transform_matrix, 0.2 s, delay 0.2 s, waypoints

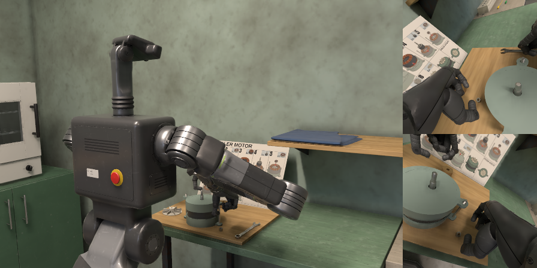R 359 -118 80, 3 10 -99, 99 -11 2, 18, tips 17 24 106, 17 71 108, 6 43 74, -10 41 66, -22 39 59. L 493 40 112, -11 -14 -98, -72 69 -2, 18, tips 16 -24 106, 17 -70 108, 7 -43 74, -10 -40 66, -21 -39 59. Base. Camera -832 -853 595, 82 56 -15, 56 -83 -2
right matrix: 0.107 0.994 0.030 0.359 0.989 -0.110 0.103 -0.118 0.105 0.019 -0.994 0.080; gripper: 0.018; thumb: 0.017 0.024 0.106; index: 0.017 0.071 0.108; middle: 0.006 0.043 0.074; ring: -0.010 0.041 0.066; little: -0.022 0.039 0.059
left matrix: -0.684 -0.721 -0.114 0.493 -0.707 0.693 -0.141 0.040 0.181 -0.016 -0.983 0.112; gripper: 0.018; thumb: 0.016 -0.024 0.106; index: 0.017 -0.070 0.108; middle: 0.007 -0.043 0.074; ring: -0.010 -0.040 0.066; little: -0.021 -0.039 0.059
base: 0.000 0.000 0.000

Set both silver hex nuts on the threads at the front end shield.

right matrix: 0.129 0.992 0.009 0.360 0.991 -0.129 0.015 -0.117 0.016 0.006 -1.000 0.043; gripper: 0.019; thumb: 0.017 0.023 0.107; little: -0.021 0.039 0.059
left matrix: -0.913 -0.405 -0.040 0.511 -0.405 0.914 -0.026 0.034 0.047 -0.008 -0.999 0.068; thumb: 0.017 -0.024 0.107; index: 0.016 -0.071 0.108; middle: 0.007 -0.043 0.075; ring: -0.010 -0.040 0.065
